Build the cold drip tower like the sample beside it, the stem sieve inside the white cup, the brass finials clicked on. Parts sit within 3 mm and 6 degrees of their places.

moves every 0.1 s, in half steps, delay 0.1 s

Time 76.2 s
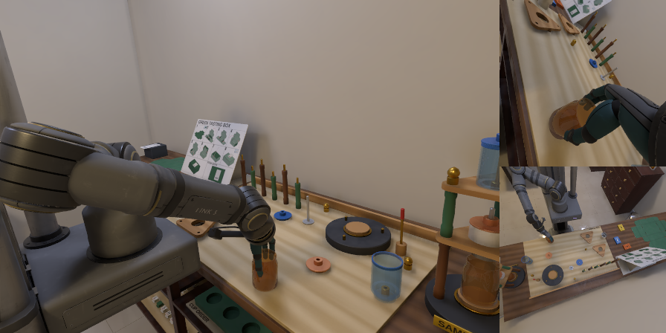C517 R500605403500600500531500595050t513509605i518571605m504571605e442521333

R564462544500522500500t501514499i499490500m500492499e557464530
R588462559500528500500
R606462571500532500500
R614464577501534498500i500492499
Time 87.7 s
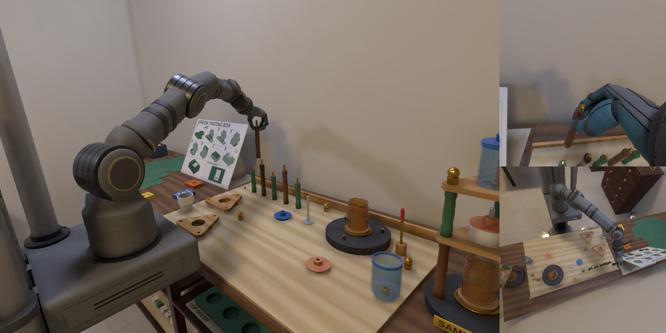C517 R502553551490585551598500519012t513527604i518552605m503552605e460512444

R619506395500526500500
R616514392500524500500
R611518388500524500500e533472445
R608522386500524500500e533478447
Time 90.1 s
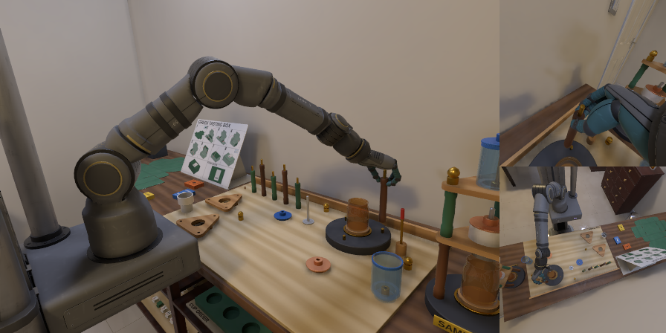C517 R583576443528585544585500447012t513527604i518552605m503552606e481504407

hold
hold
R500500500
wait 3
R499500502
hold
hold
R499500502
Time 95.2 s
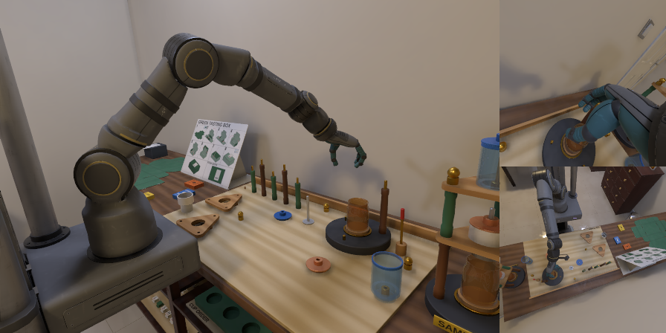C517 R561567462510594534597499476043t513511605i518567605m504567605e472493406

R412514629483454503500
R413514627484454502500
R411512627482454501500e503520543
R411510627483454499500e504524545
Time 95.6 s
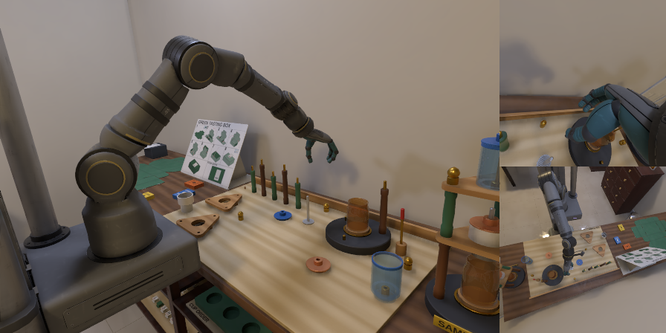C517 R546569481501597526600499501043t513511605i518567605m504567605e471494412

R410512628483454499500e504530550
R410512628484452497500e502534555
R410512628485452495500e499540561
R411512627485452495500
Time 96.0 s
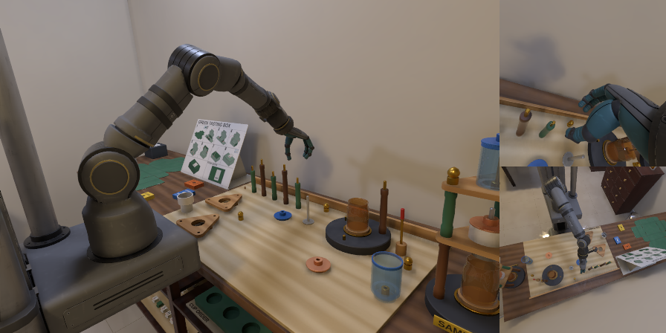C517 R532571501496599516597499526043t513511605i518567605m504567605e472498420

R411514627485452493500
R412516623485452493500
R418516615488456492500
R427514599490462493500
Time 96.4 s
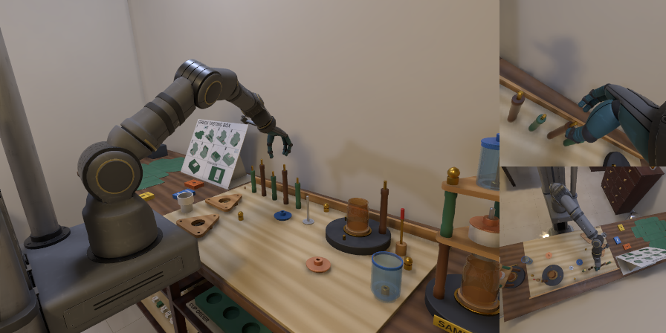C517 R518573520496600506587500550043t513511605i518567605m504567605e471506431

R446512577492470494500
R460508555494478495500
R477504531
R489502515
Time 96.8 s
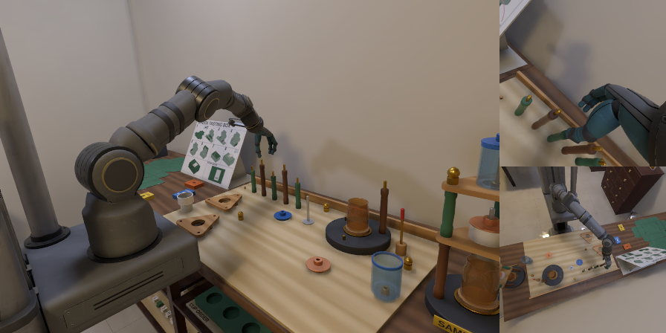C517 R509575533499600501577500564043t513511605i518567605m504567605e467515440

hold
hold
hold
hold
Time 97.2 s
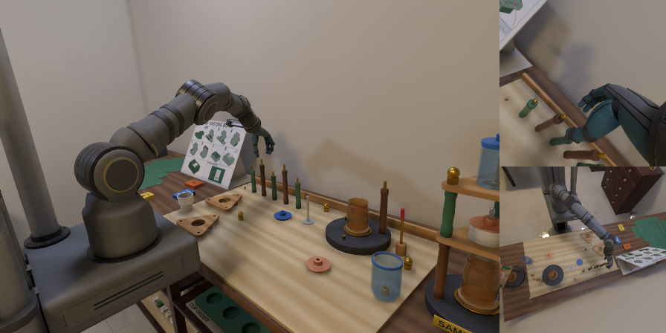C517 R506576536500600500574500567043t513511605i518567605m504567605e466516442

hold
R502498496
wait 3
R501498498
hold
hold
R498512504t500505500i500495500m500495500
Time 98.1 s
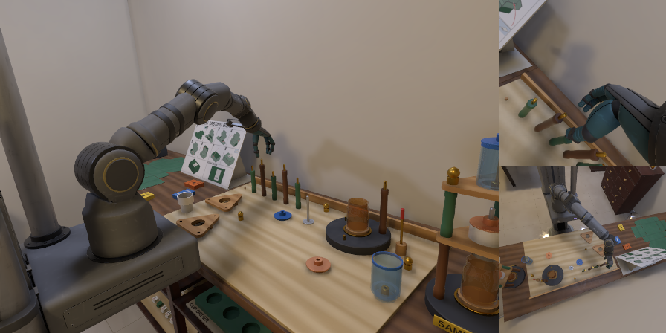C517 R506576536500600500574500567043t513511605i518567605m504567605e466516442

R497526507
R493540510t500505500i500495500m500495500
R492548512t500505500i500495500m500495500
R493548510t500505500i500495500m500495500
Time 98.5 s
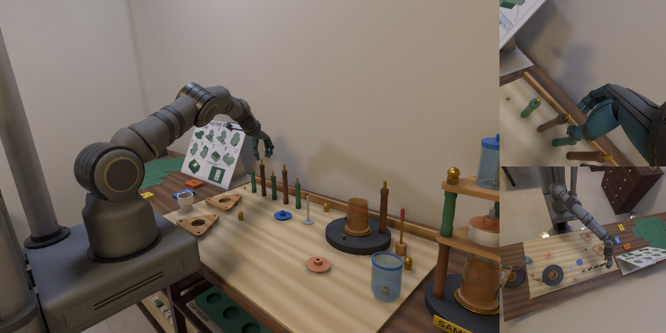C517 R506579537500600500574500567034t513516605i518562605m504562605e466518443

R492548508t500504500i500495500m500495500
R495542506t500505500i500495500m500495500
R497534503t500505500i500495500m500495500
R499522502t500505500i500495500m500495500
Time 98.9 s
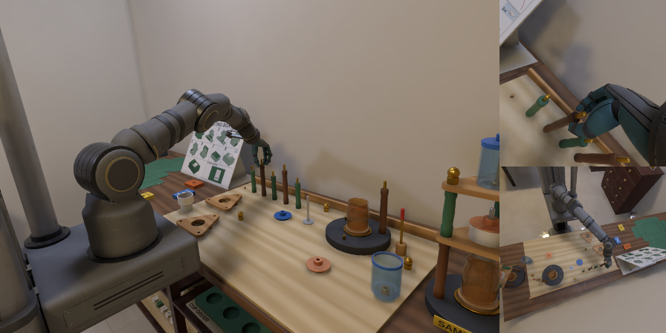C517 R505587538500600500574500567021t513521605i518556605m504555605e465522445

Rt500505500i500495500m500495500
Rt500505500i500495500m500495500
Rt500502500i500499500m500499500
Rt500508497i499496498m500498498
Rt501515495i499493497m500497498
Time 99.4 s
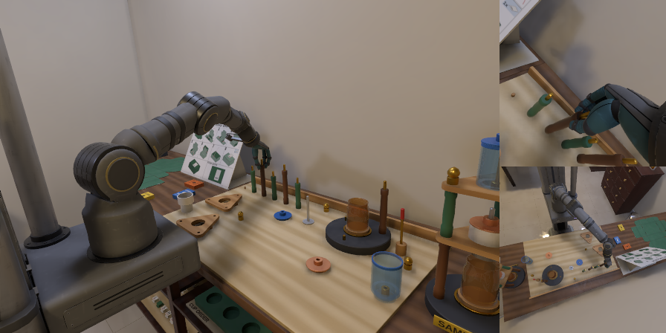C517 R504589539500600500574500567014t513525605i518551606m504551606e465523446

Rt501517493i499490496m500495497
Rt501516495
R501490498m500494498
R501474498
R500458491e507476485
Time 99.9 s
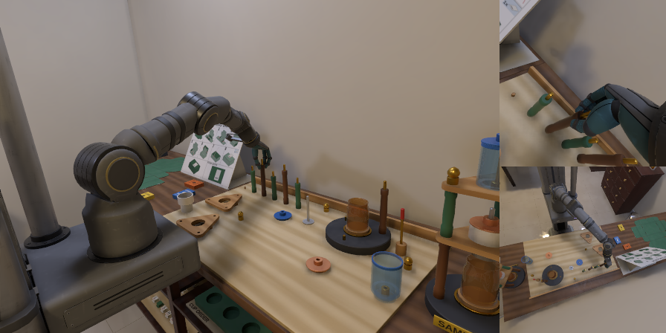C517 R504589539500600500574500567012t513527604i518551605m503551605e465523446

R495450478502502501500
R492446450502504501500
R490442414500506500500
R498444383500508500500
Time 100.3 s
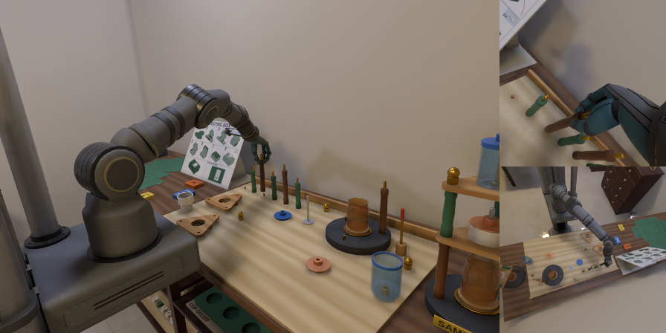C517 R504584537500600500575500567011t513527604i518551605m503551605e466517442

R510452360498510499500
R526466349497510501500
R541476350497510501500e490420399
R553486351499510502500e490436406
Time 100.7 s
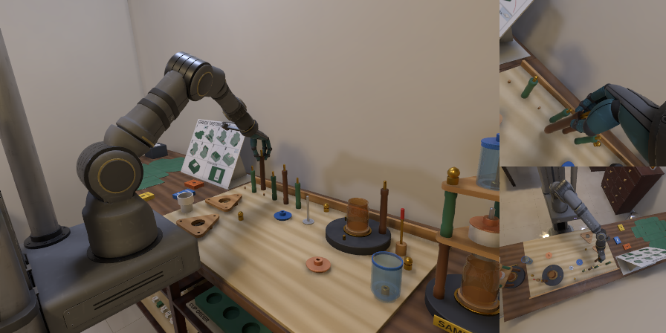C517 R505575517501600501578499563011t513527604i518551605m503551605e466499428

R563492355499510502500e491450413
R568496357499510502500e489460421
R573498360498510499500e491470426
R580500365500510500500
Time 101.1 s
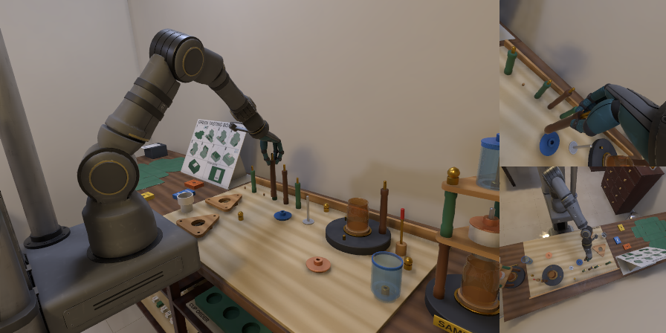C517 R514573495500600501581500559011t513527604i518551605m503551605e465490414

R588502371500510500500
R600506383499510502500
R615508400497510501500
R629510422498512499500
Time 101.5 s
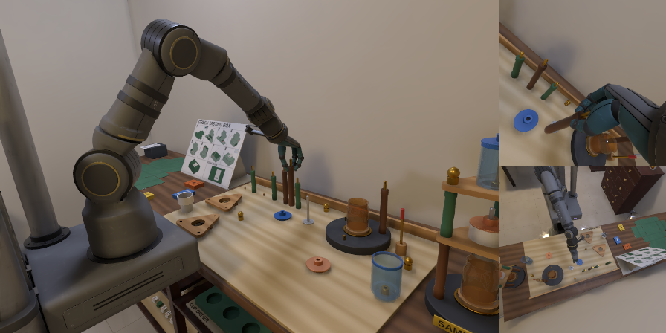C517 R527573475500600501584500555011t513527604i518551605m503551605e465487404

R641510445498512499500
R640510466500510500500
R632512484500510500500
R610510494
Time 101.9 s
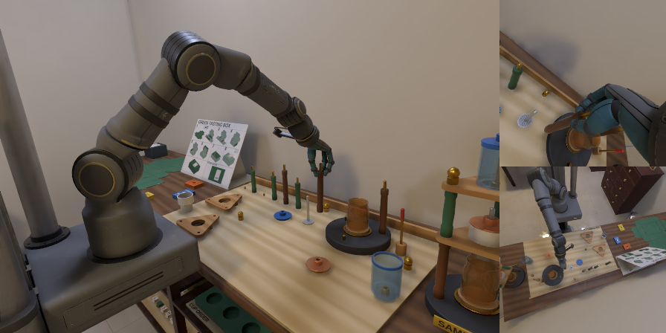C517 R548575465500600500587500549011t513527604i518551605m503551605e475495399

R581508501501506498500
R552506501
R527502503
hold
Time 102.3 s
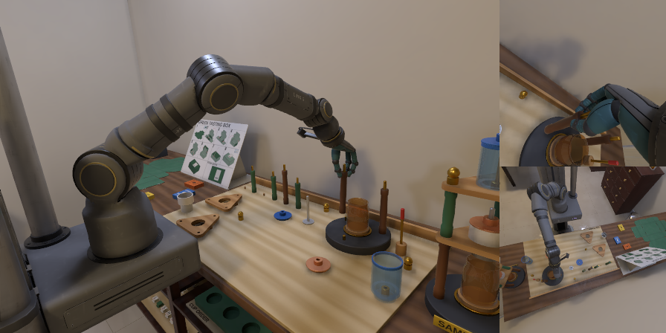C517 R563576464500600500589500546011t513527604i518551605m503551605e483506401

hold
hold
R500500500t500515495m501493497
hold
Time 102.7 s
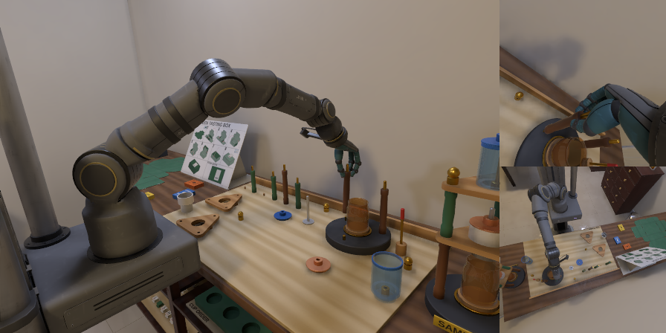C517 R564576464500600500589500546011t513527604i518551605m503551605e484507402

hold
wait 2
R499500502
hold
hold
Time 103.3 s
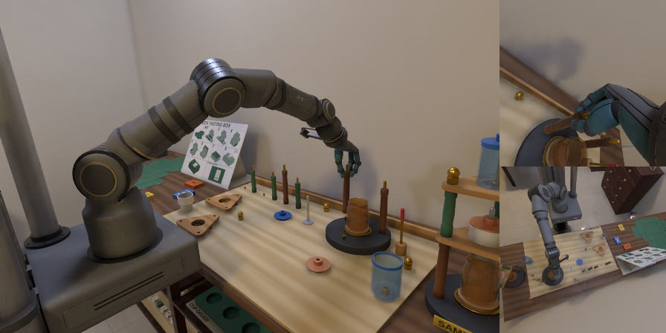C517 R564577464500600500589500546012t513527604i518551605m504551605e484507402

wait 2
R500504500499500497500
R497508501497500497500
R497512501e502502501
R497514501497500497500
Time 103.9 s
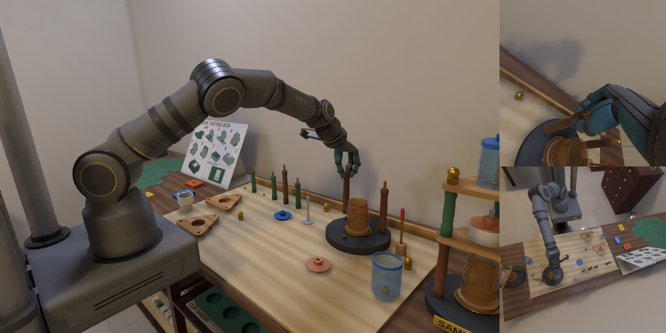C517 R564577465501600500589499546012t513527604i518551605m504551605e484507402

R500514500
R500516500
R500516500
R500516500
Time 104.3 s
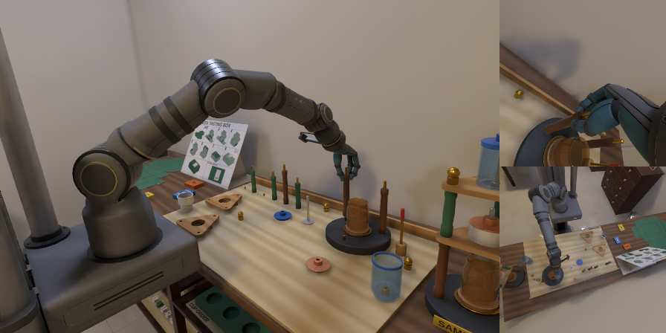C517 R564579465503600498589498546012t513527604i518551605m504551605e484507403

R500514500
R500514500
R500514500
R500512500
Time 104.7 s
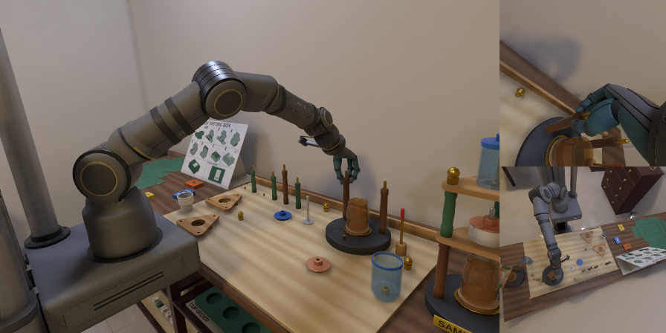C517 R564582465503600498589498546012t513527604i518551605m504551605e485508403

hold
hold
hold
R500500500t500509497i500494498m500496498
R500498500t500502500i500499500m500499500
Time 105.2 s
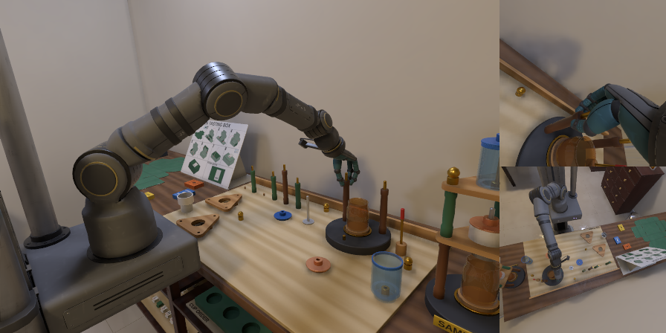C517 R564583465503600499589498546011t513527604i518551605m504551605e485509403

Rt500499500i500501500m500501500
R500494500t500499500i500502500m500502500
R500476500t500499500i500502500m500502500
R498454499t500498500i500503500m500503500
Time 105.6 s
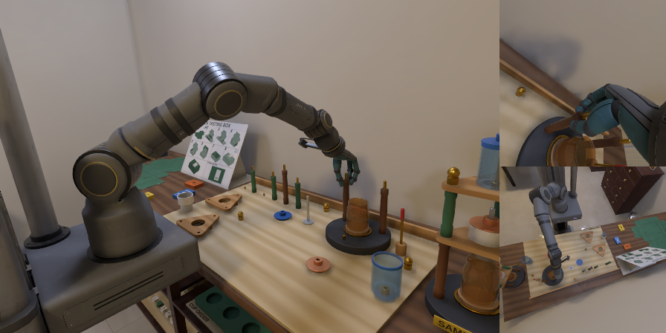C517 R564583465503600498589498546015t512525605i518552605m504553605e485508403

R498436499t500493500i500507500m500507500
R497432501t500488500i500513500m500512500
R493442510500498500500t500489500m500511500
R485460524502494501500
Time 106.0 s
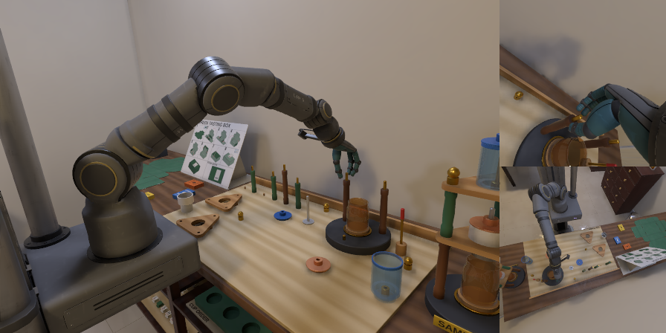C517 R564577465503600499589498546024t512521605i518557605m504558605e483505402

R466478553502490501500
R448492582501488503500
R430502607501486503500e491500544
R420510620499484502500e490504552
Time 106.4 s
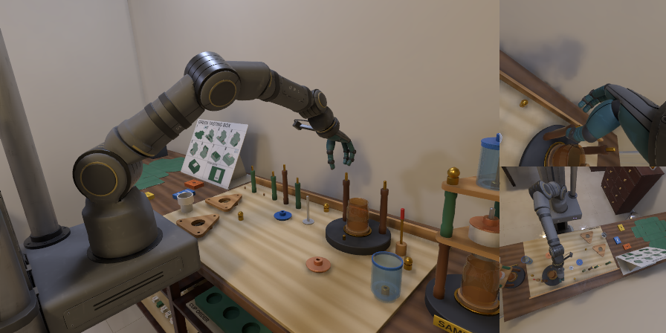C517 R559570471502600499587498550042t512512605i518567605m504567606e482504404

R412514623501484503500e489506554
R409514621502482501500
R405514620502482501500
R403514614502482501500
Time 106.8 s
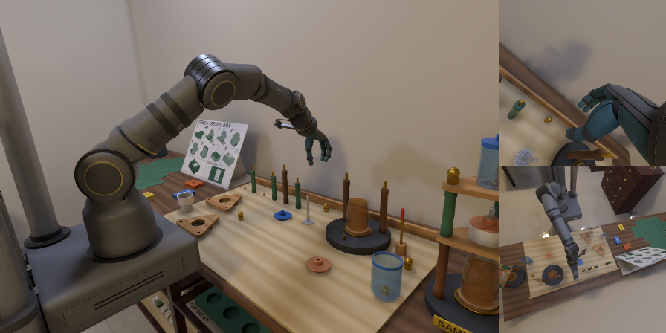C517 R546572490501600499582499557042t512512605i518567605m504567606e480504413

R410514604501484503500
R421514589501486503500
R439510569501488503500
R456508548
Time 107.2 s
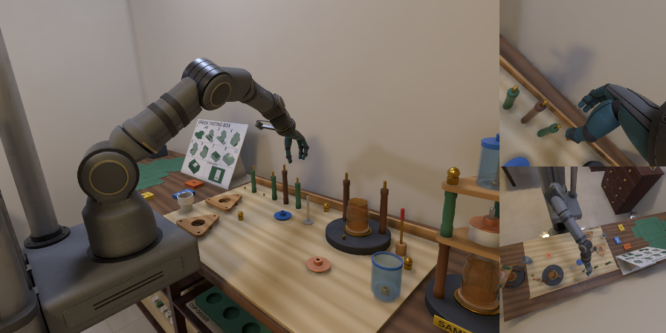C517 R533574505501600500577499563042t512512605i518567605m504567606e477506422

R474504528500494500500
hold
hold
hold
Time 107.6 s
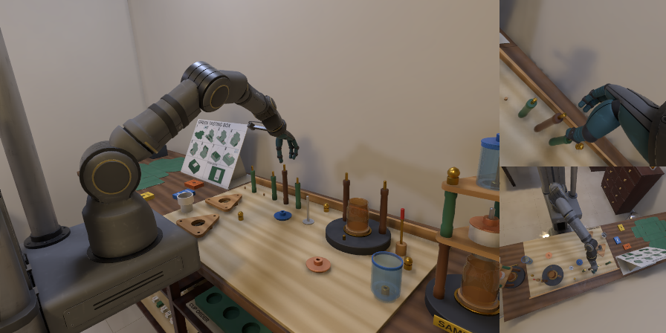C517 R526576513500600500574500567042t512512605i518567605m504567606e475507425

hold
R498516505t500504500i500497500m500497500
R493536510t500506500i500495500m500495500
R492556514t500506500m500495500e505526518
R490566513t500505500i500495500m500495500e506530520
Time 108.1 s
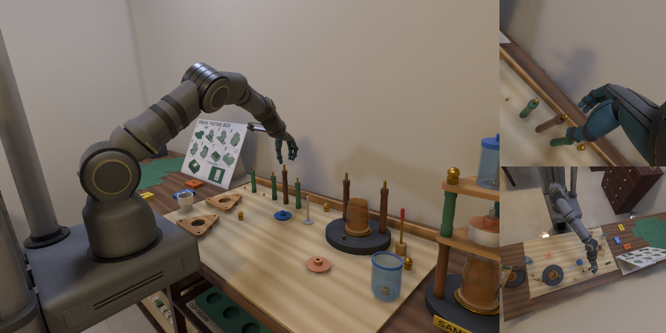C517 R526578514500600500574500567037t512514605i518564605m504564606e475508426

R491562509t500505500i500495500m500495500
R494550508t500505500i500495500m500494500
R497532503t500505500i500495500m500494500
Rt500505500i500495500m500494500
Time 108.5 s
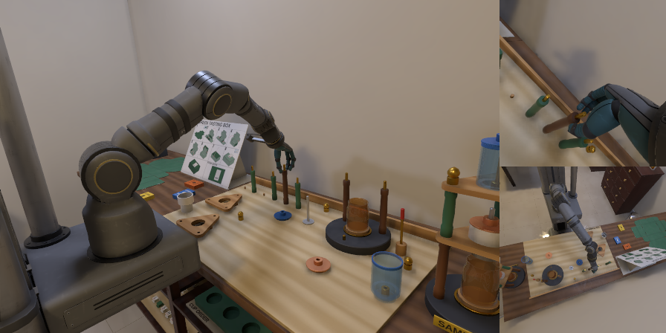C517 R524587516500600500574500567025t512520605i518558605m504558606e476512429

Rt500505500i500495500m500494500
Rt500506500i500495500m500494500
Rt500504500i500495500m500494500
Rt500504499i500498500m500498499
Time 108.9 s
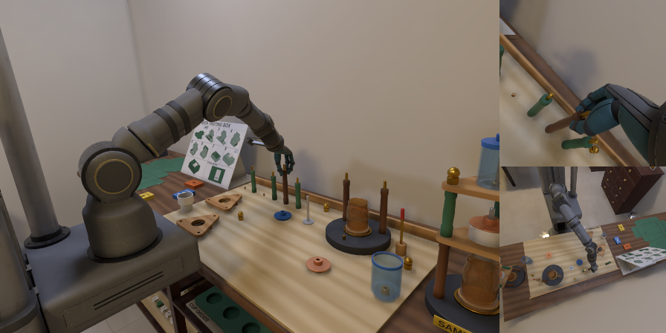C517 R524589516500600500574500567015t513525605i518553605m504552606e476513430

Rt501511497i499495498m500497498
Rt502517494i499492497m500496497
R501498498t502518493i499491496m500494497
R501484498t501518494i500489496m500493497
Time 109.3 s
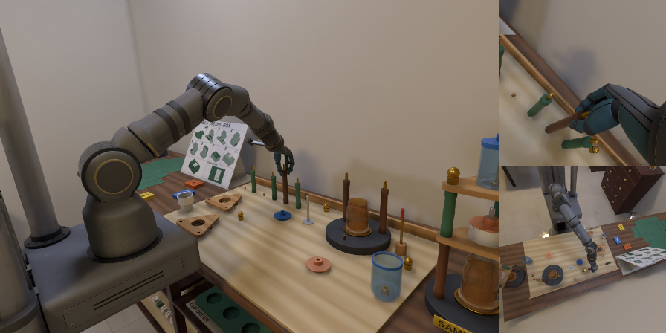C517 R524589516500600500574500567012t513526605i518552605m503551606e476513430

R502468496500502500500t500512497i500492498m501494498
R498458484500504500500
R495454467500508500500
R489454432500512500500t501513496
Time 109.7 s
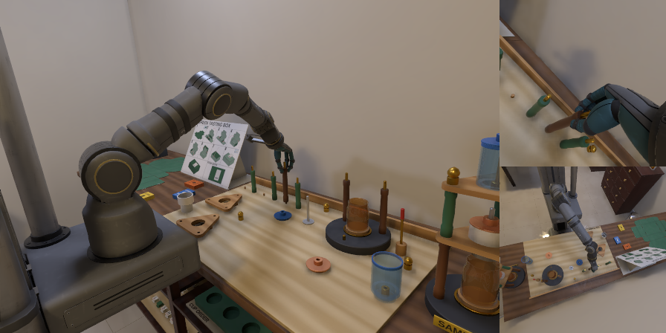C517 R524586515500600500574500567012t513527605i518551605m504551606e476511429

R487454396500516500500
R491460367500520500500
R499466351500522500500t501515495i499492497m500493497e456412417
R514476346499524502500t501516494i499491496
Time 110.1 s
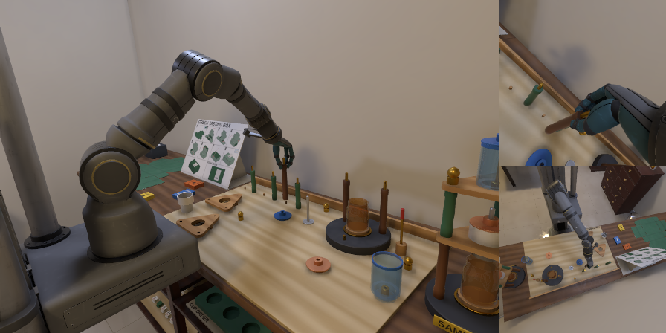C517 R522579503501600500579499561012t513527605i518551606m504551606e471499421

R532482346499526502500t502518494i499490496m500492497
R551490352499526502500
R566494357499526502500
R580498365500526500500t501512496i499493498m500494497
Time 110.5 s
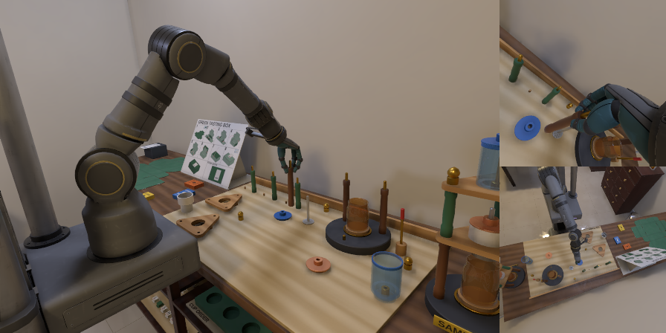C517 R526576479500600501586499550011t513527605i518551605m503551606e465488409

R589500369498526499500
R594502373498528499500
R594504373498528499500e527514455
R585504383500526500500e526518457
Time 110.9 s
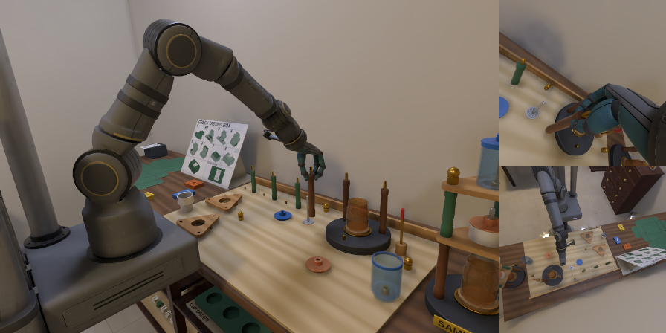C517 R539576458501600500593499537012t513527605i518551605m503550605e466487402

R573504395500522500500e524518460
R557502420500518500500
R540502444500512500500
R524502467
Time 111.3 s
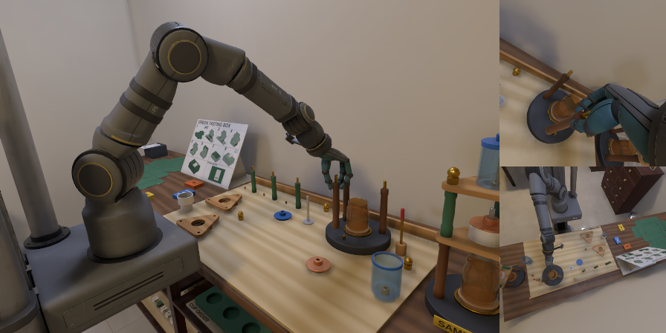C517 R552576442500600500597500525012t513527605i517551605m503550605e470490395

hold
hold
hold
hold
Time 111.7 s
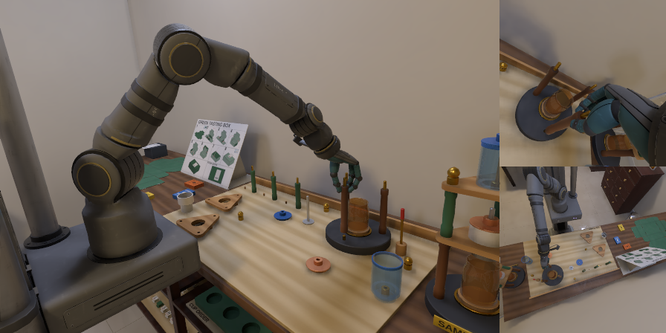C517 R555577438500600500597500523012t513527605i517551605m503550605e471491394

Rt500513496
R500504500
R499508502501500498500
R497512501
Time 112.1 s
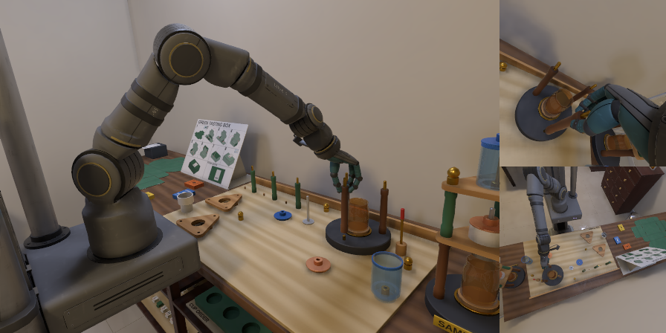C517 R555577437500600500597499522012t513527605i517551605m503551605e471491394

R497514501
R500514500501500498500
R500514500
R500516500
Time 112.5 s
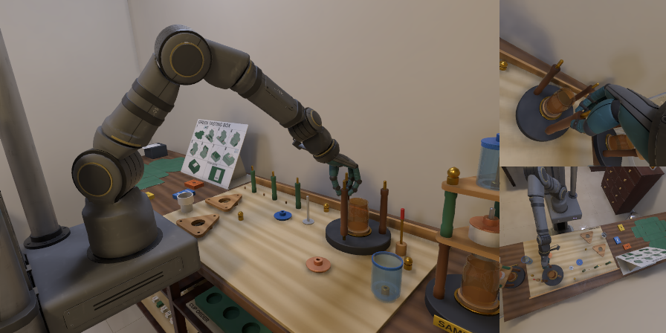C517 R555579438501600501597498522012t512527605i517551605m503551605e471491395

R500516500
R500516500
R500516500
R500516500
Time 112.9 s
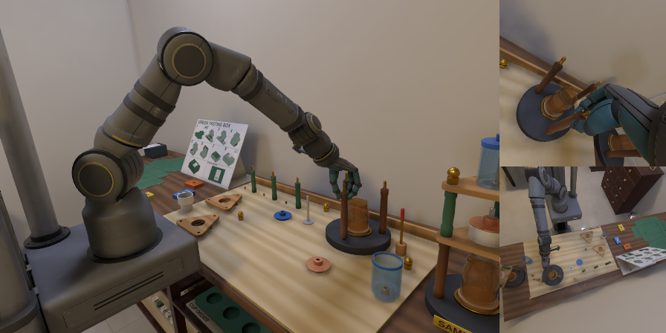C517 R555582438502600501597498523012t512527605i517551605m503551605e472492396

hold
Rt499512496m501494498
hold
hold
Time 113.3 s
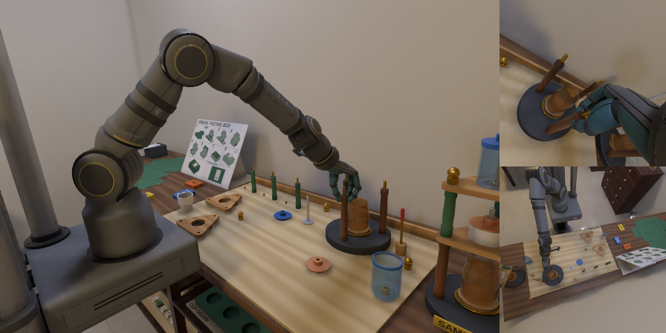C517 R555583438502600501597498523012t512527605i517551605m503551606e473492397

Rt500508498i500495499m501496499
R500498500t500501500i500499500m500499500
Rt500499500i500501500m500501500
R500494500t500499500i500502500
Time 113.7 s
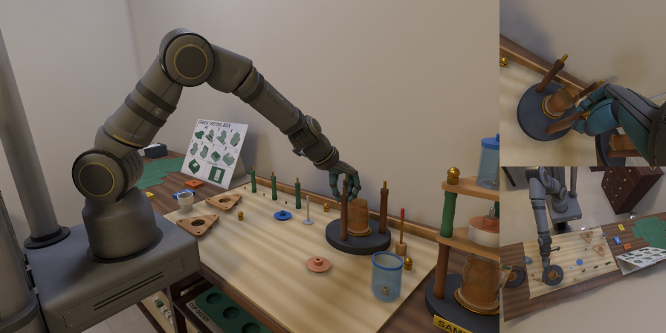C517 R555583438502600501597498523014t512525605i518552606m503551606e472492397

R500478500t500499500i500503500m500502500
R500458500t501498500i500503500m500503500
R500440500t501493499i500507499m500508499
R500434500t501489500i500512500m500512499
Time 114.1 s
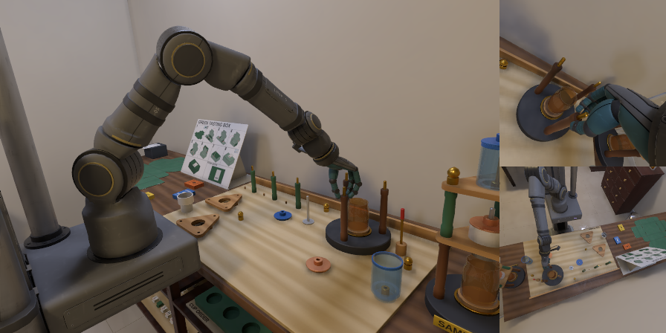C517 R554580438502600501597498523019t512523605i518555606m503554606e472491396

R497442503500496500500t500486500i500514500m500515499
R491456509500490500500t500490500
R476468533500478500500
R458476560499468502500
